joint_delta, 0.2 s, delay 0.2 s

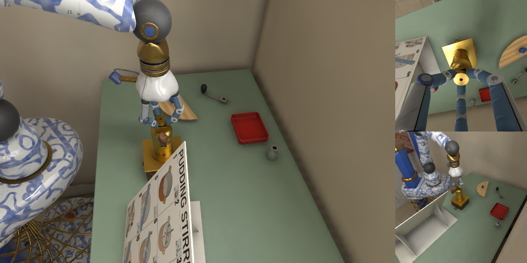R joints 56 9 15 99 -2 72 -51, 357 -276 202, 1 0 -100, 98 17 1, 23, tips 0 -19 147, 17 9 146, -16 10 146. Torso joints 488. Base. Camera 83 -666 699, 48 45 -75, 72 -69 4

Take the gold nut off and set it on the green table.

R521499525491496510090486t500513494i482491490m517490491 B500500500
